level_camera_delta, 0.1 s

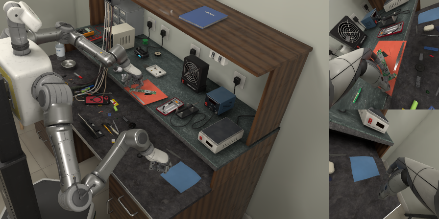R 79 1208 1025, 0 100 0, 100 0 -9, 8, tips 17 33 122, 19 68 124, 7 47 80, -11 44 71. L -82 1157 1585, -7 100 1, -100 -7 7, 12, tips 16 -31 122, 18 -71 123, 7 -47 80, -11 -44 71. Base. Camera 1341, 5 63 77, 100 -9 0

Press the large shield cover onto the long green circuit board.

R500500500500500500501t500499500i500500500m500500500r500500500 L500500500500500500501t500500500i500500500m500500500r500500500 B500500500
